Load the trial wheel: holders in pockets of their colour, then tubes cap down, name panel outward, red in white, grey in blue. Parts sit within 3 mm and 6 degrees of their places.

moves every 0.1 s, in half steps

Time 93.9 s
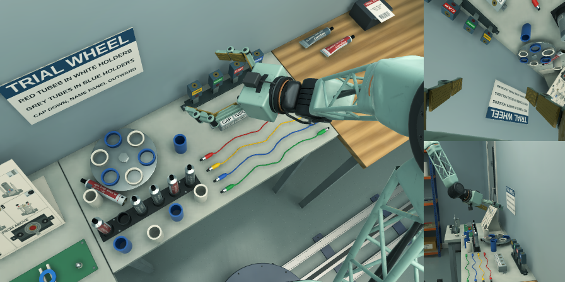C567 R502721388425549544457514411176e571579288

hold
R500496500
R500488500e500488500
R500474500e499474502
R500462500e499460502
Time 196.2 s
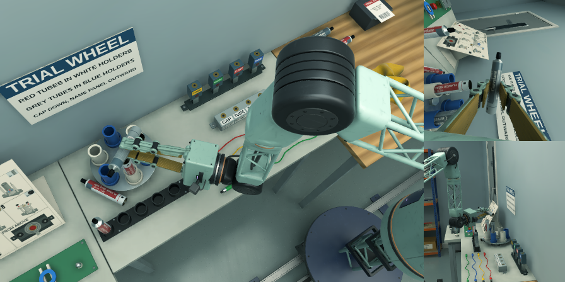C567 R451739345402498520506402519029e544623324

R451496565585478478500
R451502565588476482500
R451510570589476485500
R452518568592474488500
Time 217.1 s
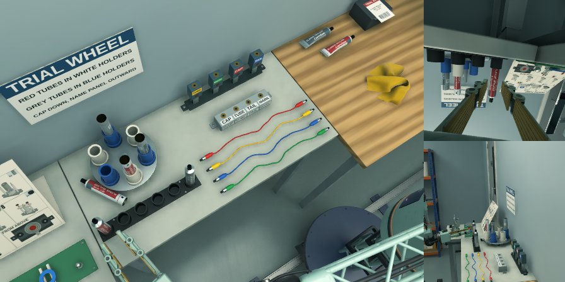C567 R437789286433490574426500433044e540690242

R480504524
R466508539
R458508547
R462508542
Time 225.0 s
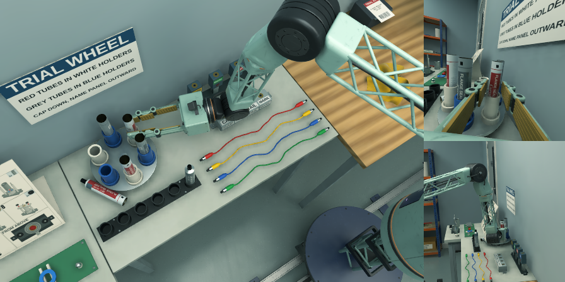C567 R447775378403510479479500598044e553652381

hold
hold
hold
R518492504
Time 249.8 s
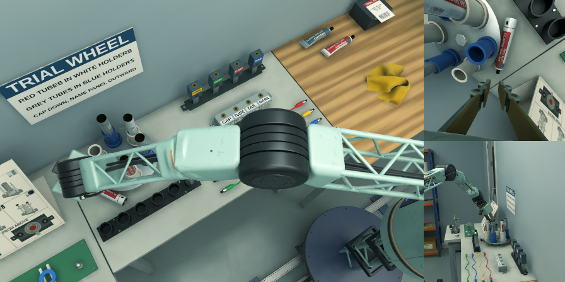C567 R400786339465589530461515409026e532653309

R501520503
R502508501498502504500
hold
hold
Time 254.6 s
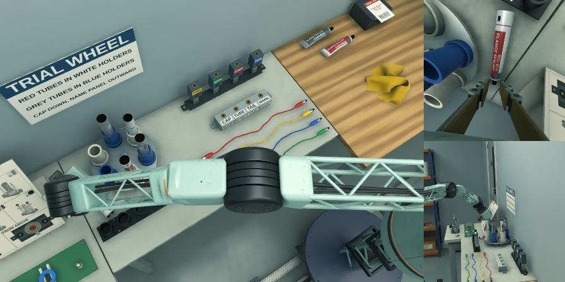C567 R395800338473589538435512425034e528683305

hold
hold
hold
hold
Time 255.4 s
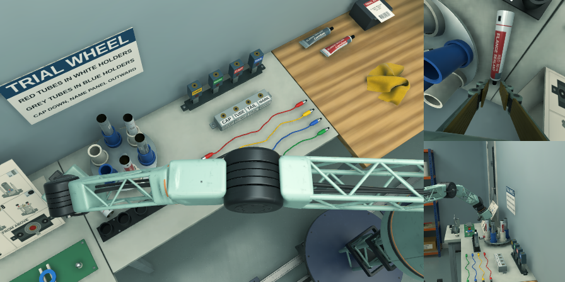C567 R395800338473589538435512425034e528683305

hold
hold
R500484500
R501468498
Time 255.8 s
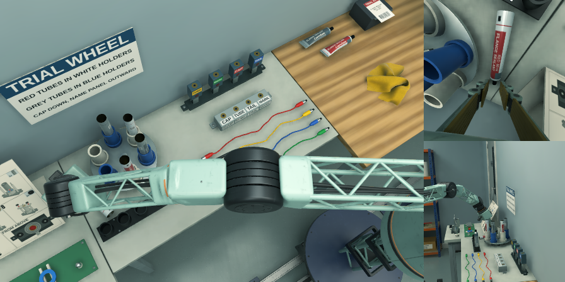C567 R395800338473589538435512425034e528683305

R506458492
R516462481499500502503
R533470463499500502500
R550470446498500504507
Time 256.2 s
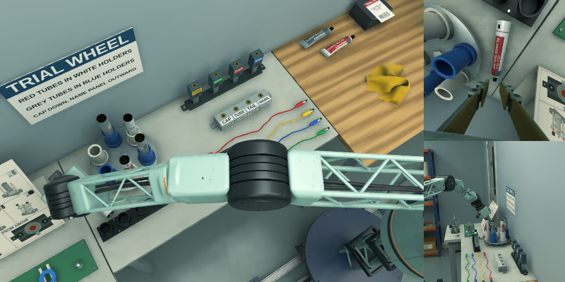C567 R398792335472588538435511425034e529668302

R564470440496500505500
R571466443493500506503
R576462447489500504500
R574462451489502504500
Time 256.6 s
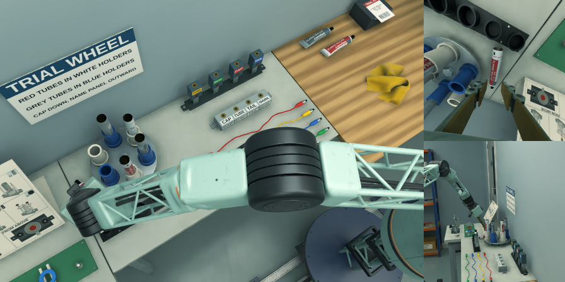C567 R412786322465587534435504424044e536641297

R559472464491502500500
R540482477495502497500
R519494489
hold
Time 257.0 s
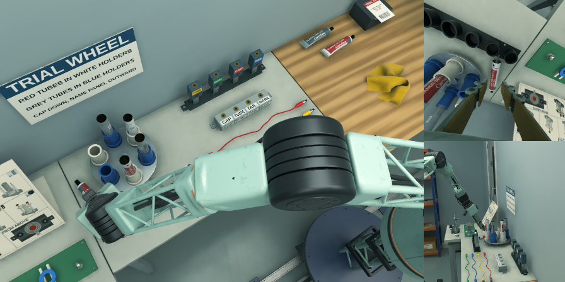C567 R421781316464588531435500424044e540629294

hold
hold
hold
hold
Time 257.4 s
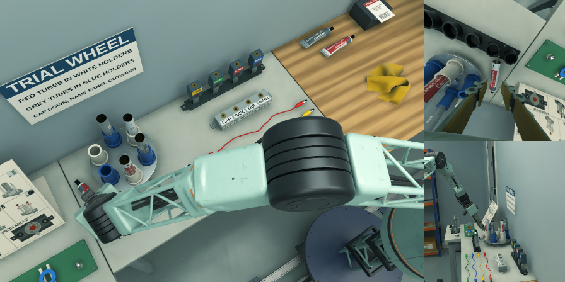C567 R421781316465588531434500425044e540629294

R496514503
R496530505
R492556507
R489568508499498502500
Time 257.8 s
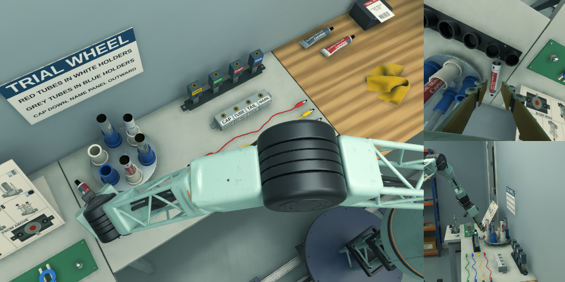C567 R420787317466589531434501425044e538634295

R491570509
R491560509
R495542506
R496528505
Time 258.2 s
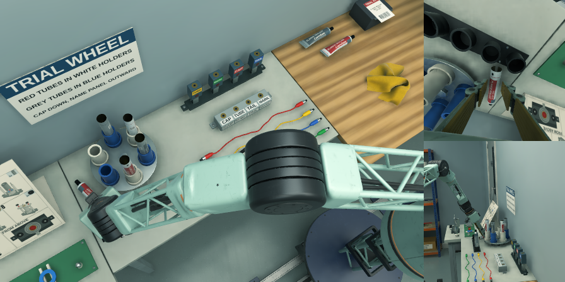C567 R419800319465589531435500424044e535644296

R499514502
R497504501
hold
R500500500500500500485
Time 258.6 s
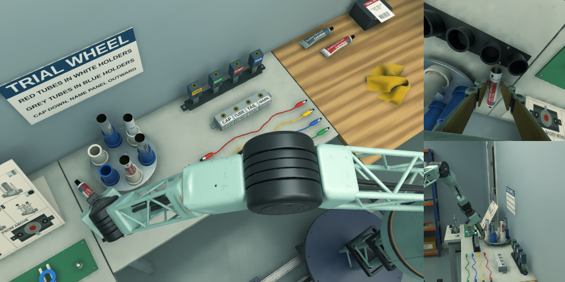C567 R418802319465588531435500424044e534646296

hold
hold
hold
hold
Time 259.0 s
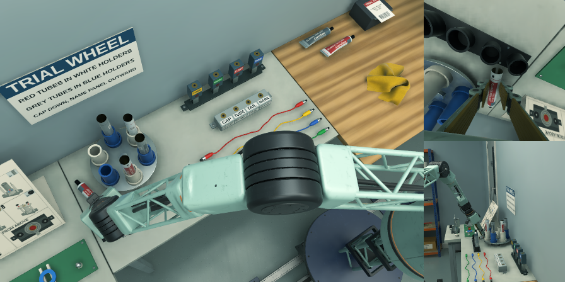C567 R418801319465588531435500424030e534646296

R500500500500500500497
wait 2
R500482500
R500458500500498500500
R500418504511486496500
R499390511523472489500
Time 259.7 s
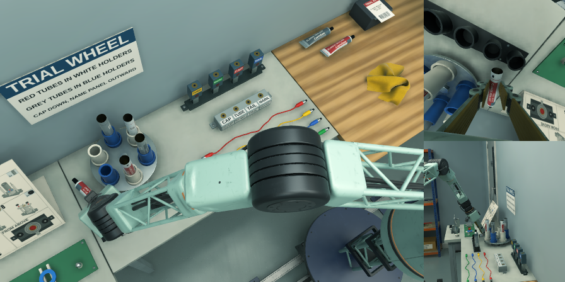C567 R419793319464588531438502422030e536639296

R496374522540454481500
R497376534551442471500
R495394544559436464500
R490408549563436457500
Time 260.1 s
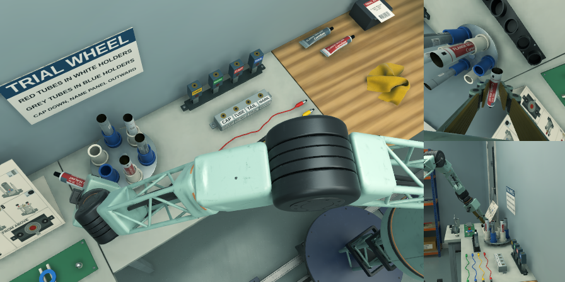C567 R418769326464582544474537411030e541627294

R492430549562440454500
R492442549558446452500
R495454548554452451500
R494460546552458447500
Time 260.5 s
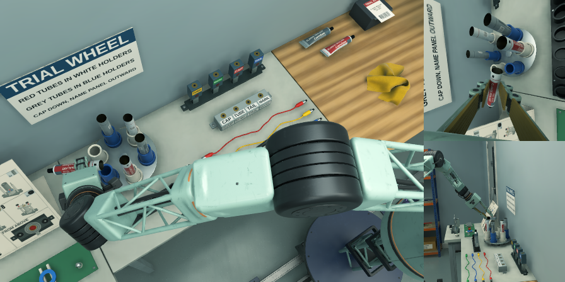C567 R416756336468573560526568431030e541628291

R495468544549460443500
R495472544545462442500
R496474542544466439500
R495480539541468437500
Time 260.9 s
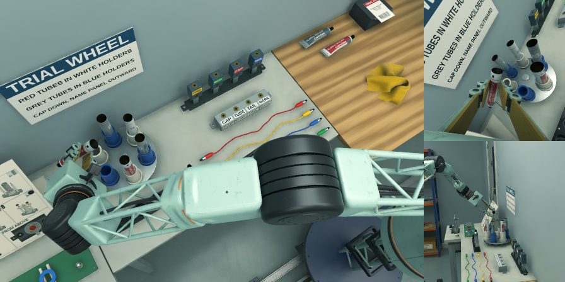C567 R416749345478564573569564465030e537638290

R494486535539470437500
R496488536534474437500
R499492530532476438500
R497496525528478436500
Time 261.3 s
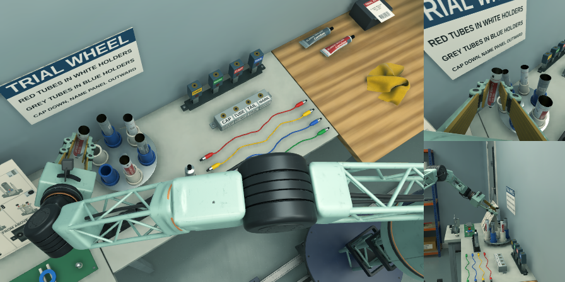C567 R415746351489555583595530492030e532654290

R500500520526482441500
R499508511517490459500
R502514505512494479500
R502508501508498493500
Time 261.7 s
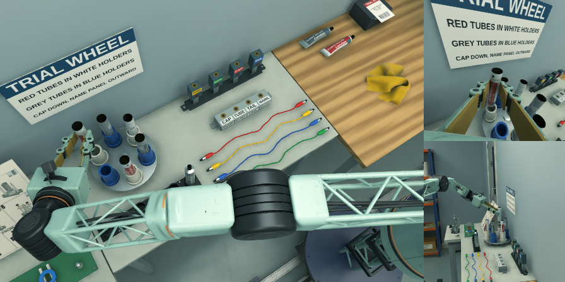C567 R414747354497548588600500503030e530672289

hold
hold
hold
R500514500
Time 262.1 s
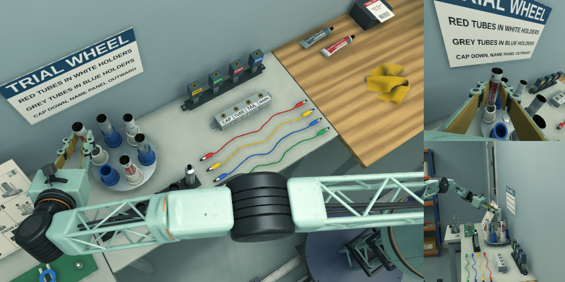C567 R415747354498546589600499503030e529674289

R500528500
R502542501501500498500
R501544498
R501552498
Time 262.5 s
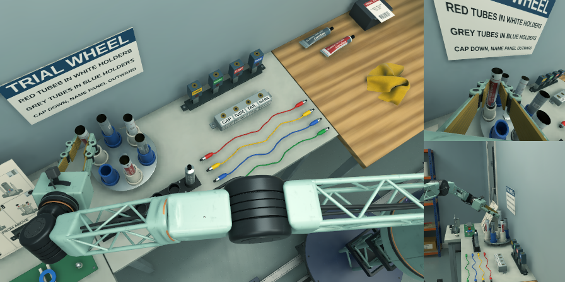C567 R415755354498546589600499503030e529680289

R500554500502498501500
R500552500
R500548500
R498538499
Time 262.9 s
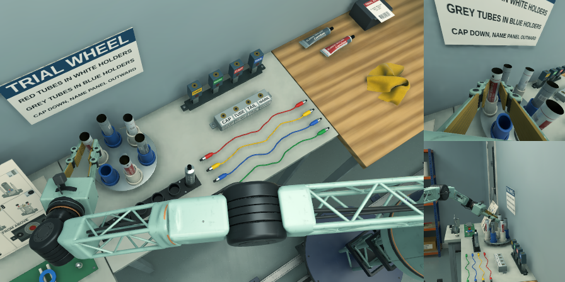C567 R415765354497546589600499503030e529689288

R500526500
R500512500
hold
R500502500498500499500
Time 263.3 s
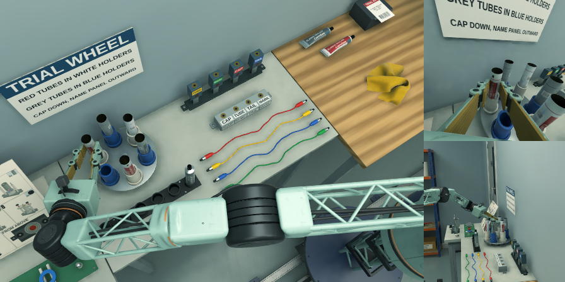C567 R415768354497545589600499504030e529692288

hold
hold
R500502500500500500514
hold
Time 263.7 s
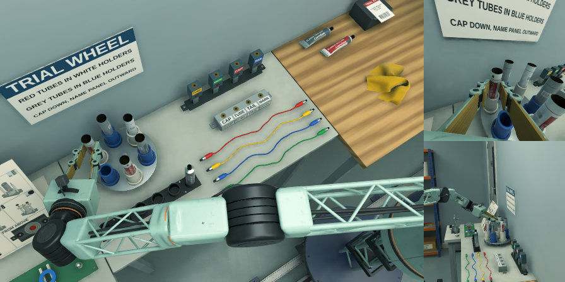C567 R415769354497546589600499503032e529692288

hold
hold
hold
hold
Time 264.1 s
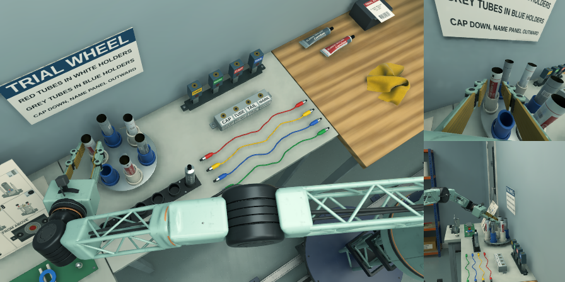C567 R415769354497546589600499503044e529693288

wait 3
R499488502
R498478504
R498472504497494501500
R501478503497488501500
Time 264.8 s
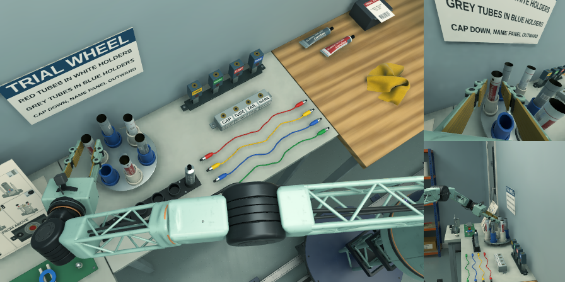C567 R414766354496546589600499505044e529687289

R504478502497482501500
R504484502496478500500
R503482504494474499500
R505482504492472498500
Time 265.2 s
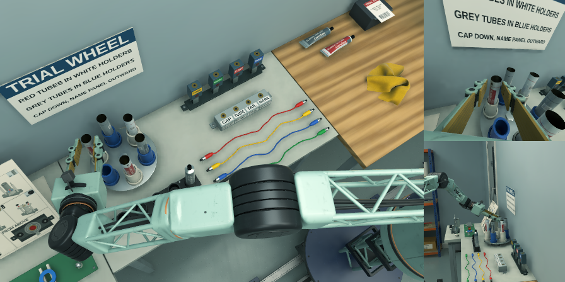C567 R415762355482546587598500520044e531662289

R505486504491468496500
R504490506491462496500
R506492507491458496500
R504494506491454496500
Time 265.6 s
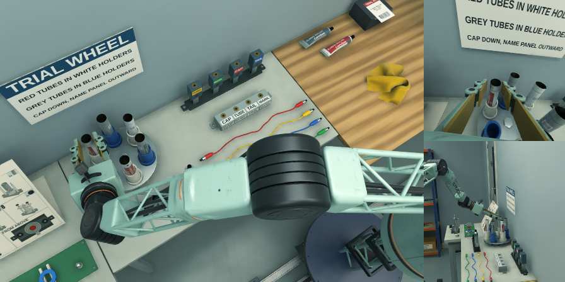C567 R416759356461549578589499546044e536639295

R502498505491456496500
R501500507493458497500
R499502506493460497500
R499502506494462495500
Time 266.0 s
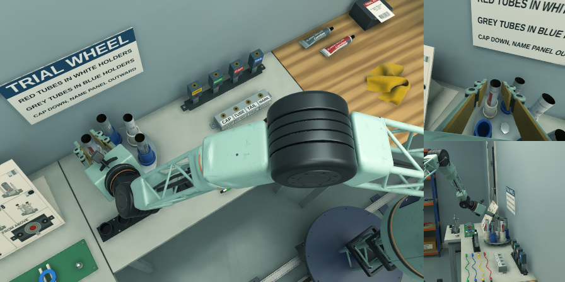C567 R416760357440552561571499570044e542625304

R499500506494464495500
R497502505495466497500
R496502505495468497500
R495502506496474498484
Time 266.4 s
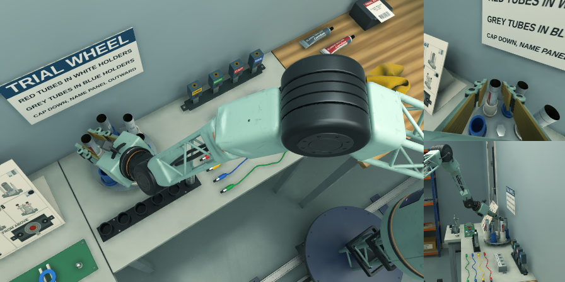C567 R416760357429555545553499585044e545618314

R496500505498484499500
R496498503498494499500
hold
hold
